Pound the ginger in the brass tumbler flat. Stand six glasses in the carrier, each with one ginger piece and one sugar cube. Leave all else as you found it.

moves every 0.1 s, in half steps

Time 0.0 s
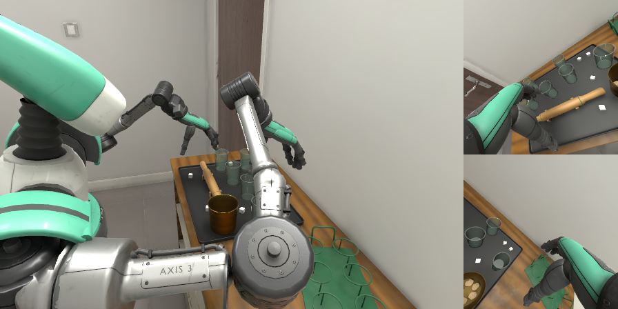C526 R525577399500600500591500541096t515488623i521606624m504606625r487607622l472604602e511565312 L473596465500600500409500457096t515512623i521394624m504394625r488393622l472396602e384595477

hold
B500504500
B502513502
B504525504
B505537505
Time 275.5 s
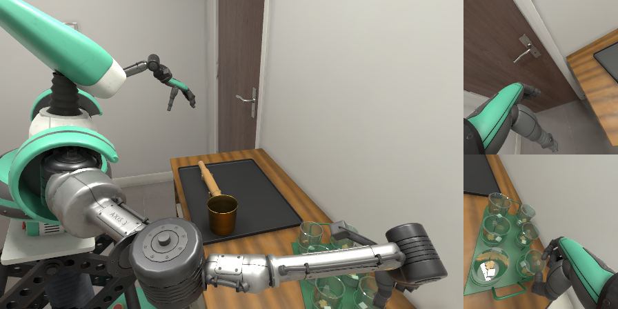C526 R572613340500600500560500580015t517526607i517568608m507544573r490540564l478540557e478572319 L444587558500600500415500447096t515512623i521396625m504393626r487393622l472397603e344567532

R461424488t500493501i499508500r500500502
R441432480t499490503i498513503l501500501
R426448476t497485510i498516511
R419458475t498486514i499515516
R416462474t502483513i500516512l500499501
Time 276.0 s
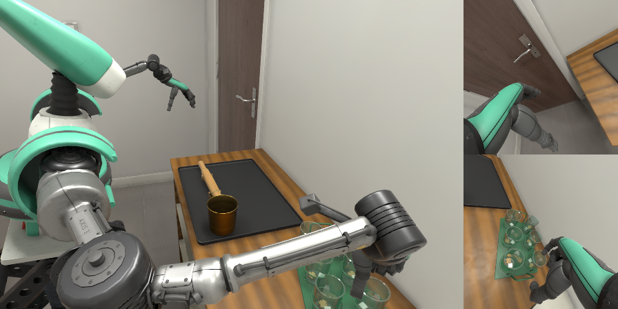C526 R555597335500600499560500580045t515507620i515591623m507543574r490540566l479540559e465568306 L444587558500600500415500447096t515512623i521396625m504393626r487393622l472397603e344567532

R416462474t502483507i501514505
R414462475t501484501i501511500
R420464477t499491499i500507499
R447476483t499495499l501500500
R479490493
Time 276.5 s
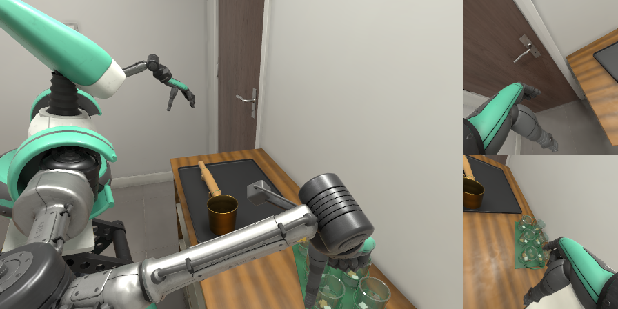C526 R537589329501600500560500580071t516488623i515604624m507543574r490540566l479539559e447564296 L443587558500600500415500447096t515512623i521396625m504393626r487393622l472397603e344567532

R498500501501500502500
hold
hold
hold
hold
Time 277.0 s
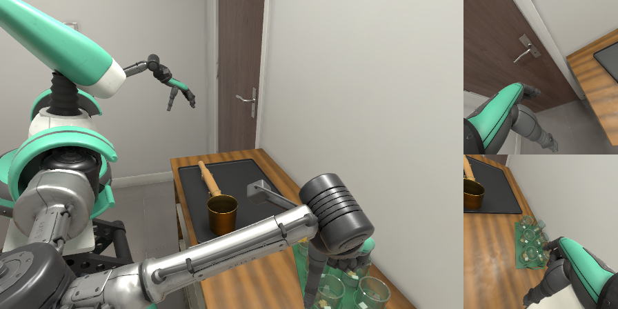C526 R537589330500600500560500580071t516488623i515604624m507543574r490540566l479539559e447564296 L444587558500600500415500447096t515512623i521396625m504393626r487393622l472397603e344567532

hold
hold
hold
hold
hold
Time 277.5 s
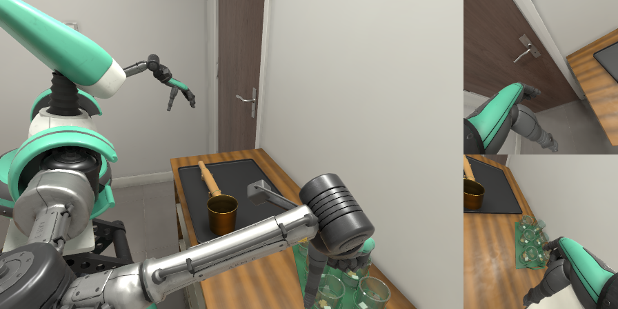C526 R537590330500600500560500580071t516488623i515604624m507543574r490540566l479539559e447564296 L444587558500600500415500447096t515512623i521396625m504393626r487393622l472397603e344567532

hold
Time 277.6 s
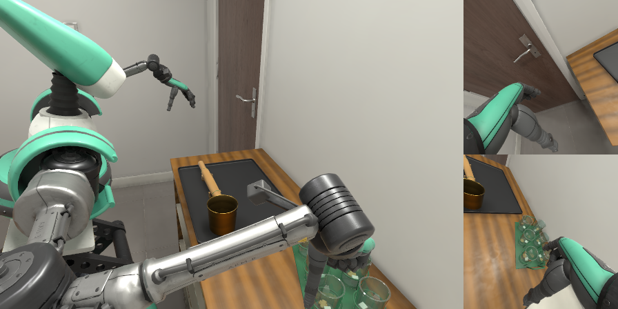C526 R537590330500600500560500580071t516488623i515604624m507543574r490540566l479539559e447564296 L444587558500600500415500447096t515512623i521396625m504393626r487393622l472397603e344567532

hold
hold
hold
hold
hold
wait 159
done
